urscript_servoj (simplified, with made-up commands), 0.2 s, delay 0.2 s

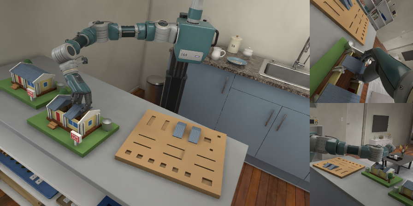R joints 69 78 -71 69 119 -66 -82, 537 -497 985, 18 -12 -98, 50 87 -1, 40, tips 16 19 124, 24 73 125, 6 73 125, -10 42 60, -22 40 54. Torso joints 727. Base. Camera 1323 -265 1538, -85 9 -53, 1 99 15
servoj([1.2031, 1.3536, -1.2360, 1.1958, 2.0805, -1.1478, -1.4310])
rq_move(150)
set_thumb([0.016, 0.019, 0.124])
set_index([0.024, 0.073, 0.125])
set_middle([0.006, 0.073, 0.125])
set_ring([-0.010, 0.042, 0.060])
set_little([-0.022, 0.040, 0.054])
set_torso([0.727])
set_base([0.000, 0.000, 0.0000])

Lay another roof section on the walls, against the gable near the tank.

servoj([1.1975, 1.3538, -1.2365, 1.1977, 2.0824, -1.1421, -1.4331])
rq_move(155)
set_thumb([0.015, 0.019, 0.125])
set_ring([-0.010, 0.042, 0.059])
set_little([-0.021, 0.040, 0.054])
